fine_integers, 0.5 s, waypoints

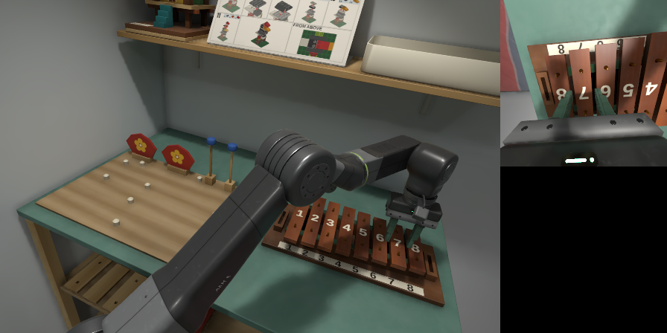R 612 -423 83, -1 0 -100, -5 100 0, 42. Base. Camera -81 -255 606, 80 30 -51, 40 -91 9
61177,-42260,8291,765,-31346,50,4199,0,0,0

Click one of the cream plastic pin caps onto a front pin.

60410,-37394,11178,765,-31322,-28,3699,1,0,0
